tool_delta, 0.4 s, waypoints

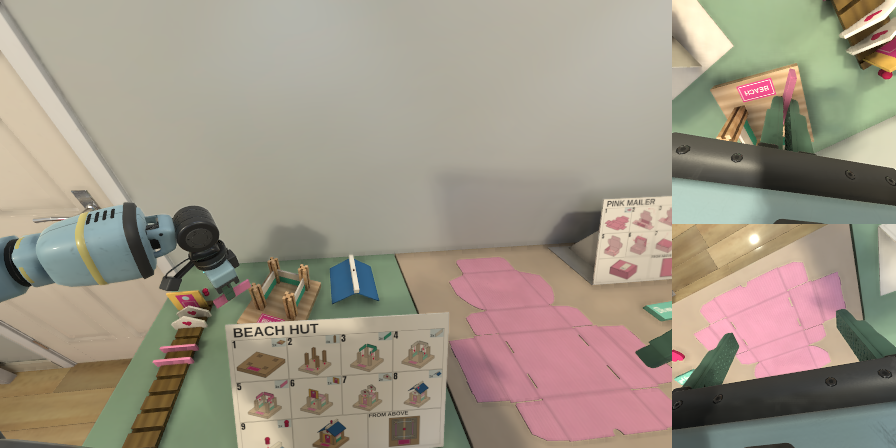R 489 328 123, 1 100 1, -100 1 10, 110. L -268 480 335, 1 100 0, -71 0 70, 5. Base. Head 5 38. Camera 661, 0 62 79, 100 0 0

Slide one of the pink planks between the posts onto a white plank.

R500500500500500500500 L359453454500499462495 B500500500
